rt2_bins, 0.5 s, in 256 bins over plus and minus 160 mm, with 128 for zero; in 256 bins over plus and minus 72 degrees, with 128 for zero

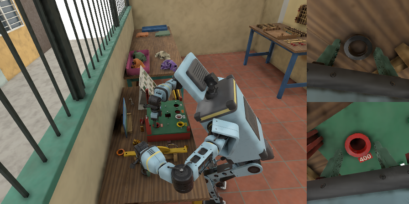R 519 46 113, 2 0 -100, 8 -100 0, 66. L 489 402 25, 0 -1 -100, 76 -65 0, 71. Base. Camera 141 1036 1065, 30 -76 -58, -95 -31 -8

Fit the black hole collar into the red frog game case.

0 128 128 128 128 128 128 103 128 128 126 128 128 128 183 128 128 128
